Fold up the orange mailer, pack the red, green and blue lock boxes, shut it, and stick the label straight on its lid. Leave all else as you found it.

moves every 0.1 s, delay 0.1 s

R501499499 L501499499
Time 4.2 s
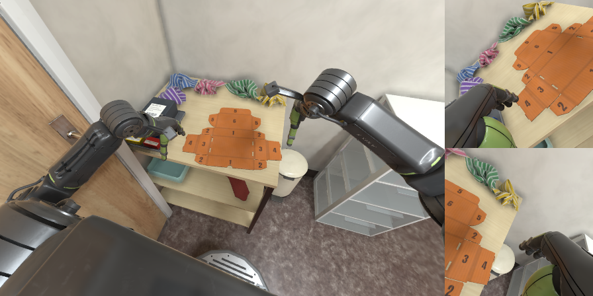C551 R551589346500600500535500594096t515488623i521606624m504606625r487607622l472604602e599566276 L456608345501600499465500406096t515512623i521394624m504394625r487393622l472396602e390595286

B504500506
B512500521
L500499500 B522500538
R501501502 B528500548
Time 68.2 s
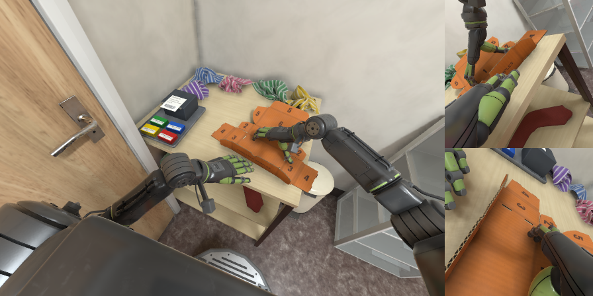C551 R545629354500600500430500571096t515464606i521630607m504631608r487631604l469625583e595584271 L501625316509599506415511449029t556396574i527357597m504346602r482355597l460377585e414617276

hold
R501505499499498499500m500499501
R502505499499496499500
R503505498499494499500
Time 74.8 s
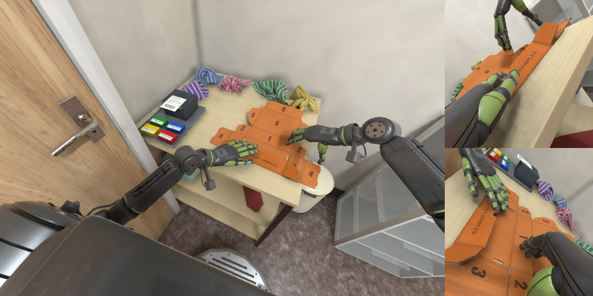C551 R575618343490599512428484567096t515483620i521601625m504596625r487603621l472604603e613581250 L511636341531593518416536458031t556396574i527355594m504345599r482355597l460377585e416617280

R547503485505512505500t500509504i500487500m500488500r500487500l501492504 Lm503512513
R547503488505513506500t500510503i500488500m500495500r500488500l501490504 Lm503513513
R540507495505513506500t500510501i500494500m500497500r500489500l500491503 Lm503513513r500505506
R529512505504512505500t500511500i500494500r500495500l500491502 Li499504504m503513513
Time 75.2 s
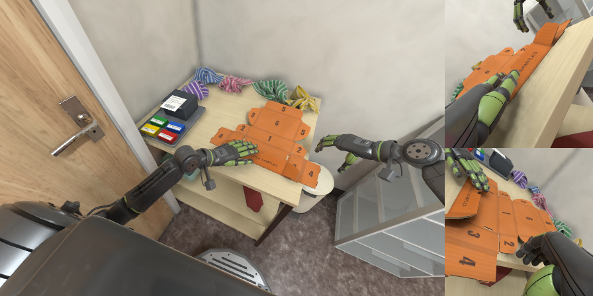C551 R594619339484596523444472578076t515495624i521587625m504585625r487588621l473591608e618582236 L511636341531593518417536458030t556396574i527356595m504346601r482356598l460378586e416617280

R517517511503508503500t500512500r500496500 Li499504505m503513513r500505505
R509520512i500499500r500498500l500498500 Lr501507507l501504504
R504515509t501517501i500491500m500495500 Li499504505m504513513r501506506
R500506504t500505500i501500500m500499500 Lr501504504
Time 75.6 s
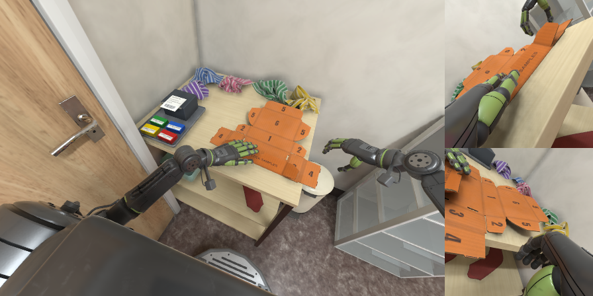C551 R600627343483595526450469581059t515509625i520582625m504583625r487584622l472586609e615586238 L511636341531593518417536458030t556396574i527356596m504346601r482356599l460378586e416617280

Rt500512499i500494500m500497500
Rt499496499i500504500m500502500 Li498505505l502503503
Li498505506m504514514r500503503
Rt500494500
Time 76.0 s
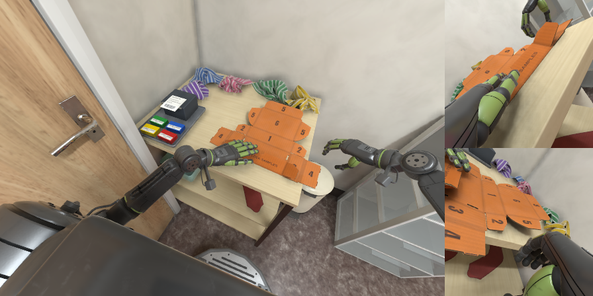C551 R600627343483595526450469581055t515512624i521582625m504583625r487584622l472586609e615586238 L511636341531593517417536458030t556396574i527356596m504346601r482356599l460378586e416617280

R499499501
R499499502
Li498505505
Lm504515515
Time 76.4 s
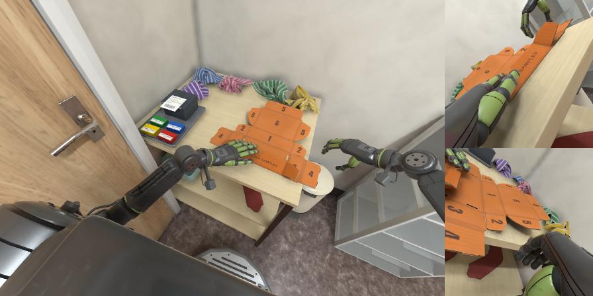C551 R600627343483595526450469581058t515510624i521583625m504583625r487584622l472586609e615586238 L511636341532593517417536458030t556396574i527356596m504346601r482357599l460378586e416617280

Li498505506r501502503
Li498506506l501503503
Lr500502502
Rt503501501i500503500m500501500 Li498506506r500502502
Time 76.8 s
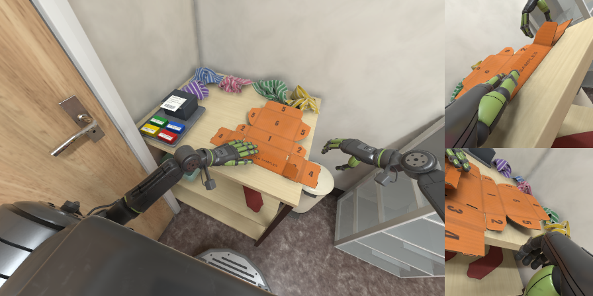C551 R600627343483595526450469581058t515510624i521583625m504583625r487584622l472586609e615586238 L511636341532593517417536458030t556396574i527356596m504346601r482356598l460378586e416617280

Rt526514500i501512499m500509501r500503500l500501500 Ll502503503
Rt549538489i503539489m500531500r499519499l498507498 Li498506507
Rt550560471i505549478m500551490r497541491l494517493 Lm505516515l502503504
Rt523570457i504537479m500554478r496547483l491525486
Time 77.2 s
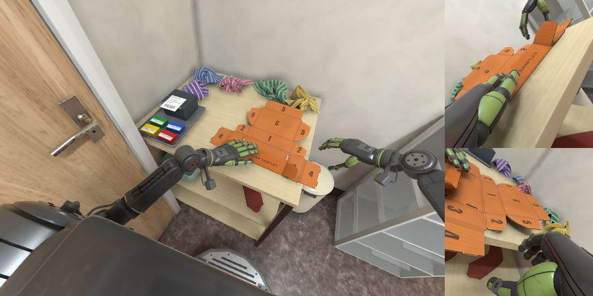C551 R600627343483595526450469581059t565545614i524621615m504616625r486606620l470594607e615586238 L511636341531593517417536458030t556396574i527356596m504346601r482356598l460378586e416617280

Rt491560459i503518486m501536478r497533483l491527480 Ll502502503
Rt482535476i501509491m501515488r498516489l494518485 Lm505516515l501502502
Rt487512493i501506493m500506495r499509491l497509491 Li498507507r501501501
Rt493503500m500503497r499507493l499504496 Ll501502502
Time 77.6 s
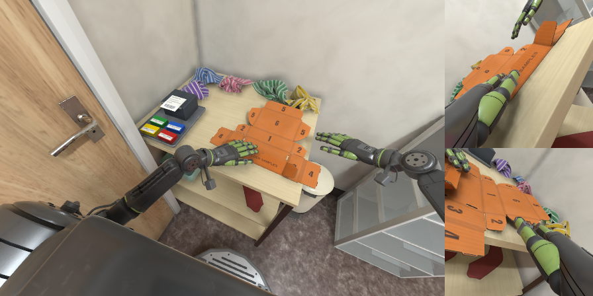C551 R600627343483595526450469581029t558603574i526641599m505652604r483641602l461621587e615586238 L511636341531593517417536458030t556396574i527356596m504346601r482356598l460378586e416617280

Ri500502498 Ll501501502
Rt498501500i500501500
Lm505517515r500500501
Rm500499500 L495516495l501504504
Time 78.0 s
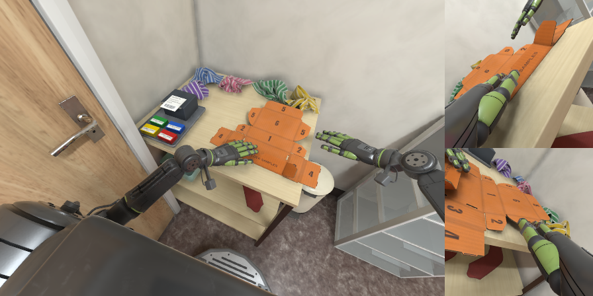C551 R600627343483595526450469581028t556604575i527644597m504651606r482645597l460623585e615586238 L511637341531593517417536457029t556396574i527356596m504346601r483355598l460377586e416617280

Rt501500500 Lr500501501l501504505
Rm500504495 Li498507507l501503503
Rt499500500 Lm505516514l501501500
Li498506507m505516514r500501501l501500500
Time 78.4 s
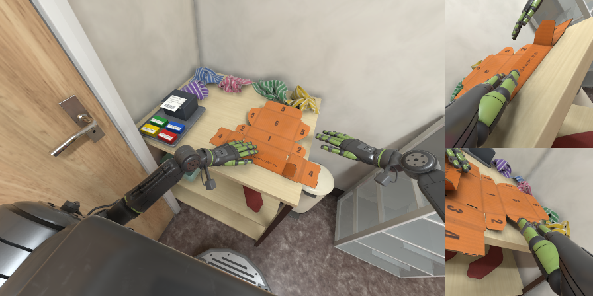C551 R600627343483595526450469581028t556604574i527644597m504650606r482645597l460623585e615586238 L511636341531593517417536458028t556396574i527357597m504348603r483354597l461379587e416617280

Lr500502502l500500499
Rm500499500 Lr500501501
Lr500502502l500500499
Rm500504495 Li498506506r500501500
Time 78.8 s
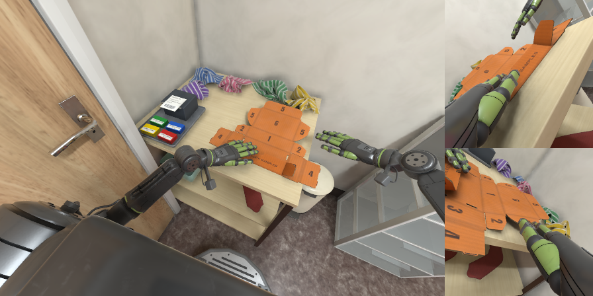C551 R600627343483595526450469581027t555604574i527644597m504648609r482645597l460623585e615586238 L511637341532593517417536458028t556396574i527357597m504348603r482354597l461378586e416617280

Rm500506493 Lm505515514r500502501
Lr500501500
R499502501 Li497506506m505514513r500503501
R499509503m500499500 Lm505514513r500501499
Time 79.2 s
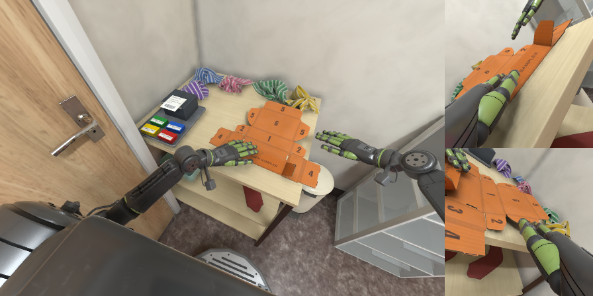C551 R600627343483595526450469581028t555604574i527644597m504651605r482645597l460623585e615586239 L511637341532593517417536458029t556396574i527357597m504347602r482355597l461378585e416617280

R497516507500501500500 Li497506506r499500497l499499500
R493520511501502501500m500503496 L496515496r500499498l499499500
R487521515 Lr500499501
R480513518501500500500 L496516496r500500501
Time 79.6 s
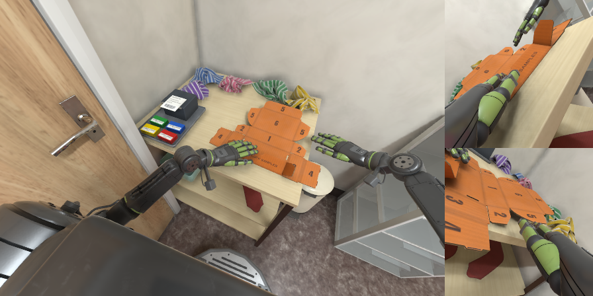C551 R597636348483595527452468581028t555604574i527644597m504649607r482645597l460623585e610590243 L511637341531593517417536458030t556396574i527356596m504346601r482354596l460377585e416617280

R475503520501499499500 Lm506515515r500501502
R473499519500498500500m500504495 Li498507508
R473498518500498500500i500501499
R478498515t499501500e493498514 Lm505515515l501501500
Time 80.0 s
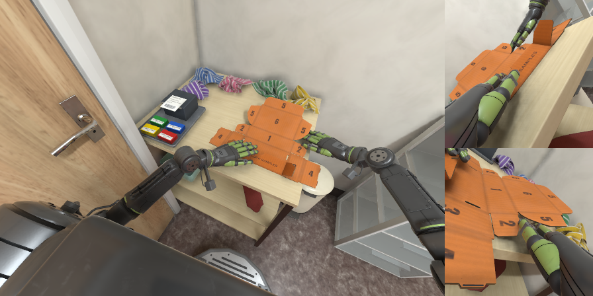C551 R586637356482595527450467580028t555604574i526643598m504650606r482645597l460623585e606592251 L511637341532593517417536458031t556396574i527356596m504345600r482355597l460376585e416617279

R483494510499499500500i501501498m500499500
R488480503497497503500t500500501i502501498m500503496 Lm506515515
R492468496494495505500 Ll500501501
R493464489493493508500t499500500
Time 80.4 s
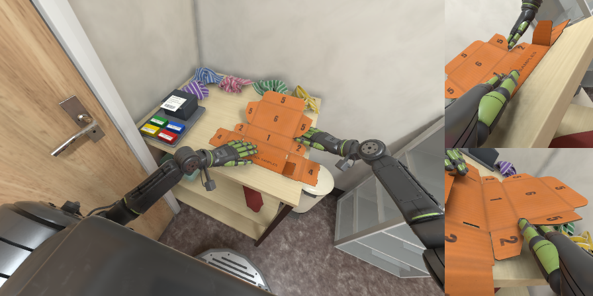C551 R581630357477595522448469579028t557603575i526643597m504650607r482645597l460623585e606588254 L511637341532593518417536457031t556396574i526356596m504345600r482355597l460377584e416617279

R492468484492492510500 Lm506516515l500500501
R491478483492492509500i502501498 Li498508508l500500501
R491485484494493507500t501500500m500499500 Lm506517515r501500501l500501501
R491489484494494507500i502501499m500503496 Li498508509m506518516l500500501
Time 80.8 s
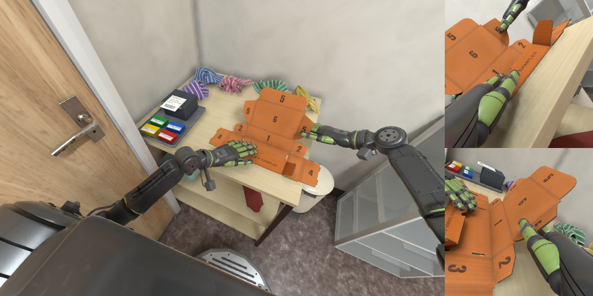C551 R577620350463593509443470577027t555604574i526643596m504649607r482645597l460623585e608585254 L511637341532593518417536457030t556396574i527356596m504346601r482355597l460377585e416617279

R492490484494494507500i502502499
R492492484494494506500 Lm506517515r500501501
R492495484494493505500t501500500i502500500 Li498509509l500501501
R492497484494493506500i502498501 Li497510509m506517515l500502502
